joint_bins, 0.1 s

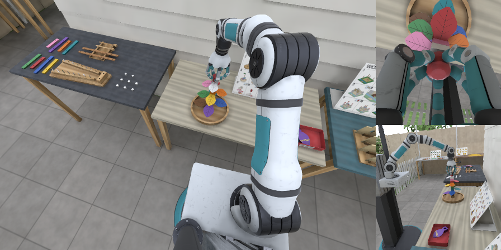R joints -18 40 77 0 63 152, 665 198 1034, 0 0 -100, -70 -72 0, 32, tips 0 -23 146, 22 -7 146, 15 20 146, -15 20 146, -23 -8 146. Torso joints 721. Camera 6 203 1649, 47 11 -88, 23 -97 0

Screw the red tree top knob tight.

128 128 127 128 129 137 29 128 128 128 128 128 128 128 128 128 128 128 128 128 128 128 128
